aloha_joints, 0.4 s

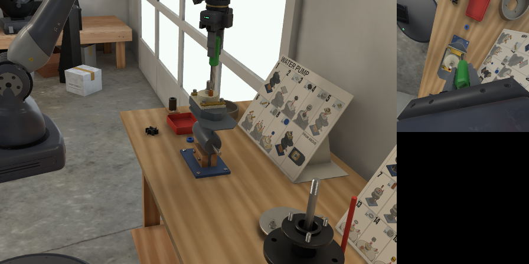R joints 14 42 46 0 92 -132, 602 -135 343, -1 0 -100, 88 48 -1, 25. Torso joints 501. Base. Camera -101 -1210 700, 47 77 -43, 86 -51 4
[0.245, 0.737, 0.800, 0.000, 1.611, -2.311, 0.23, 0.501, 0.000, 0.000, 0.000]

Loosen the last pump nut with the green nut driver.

[0.244, 0.735, 0.785, 0.001, 1.627, -2.907, 0.00, 0.501, 0.000, 0.000, 0.000]
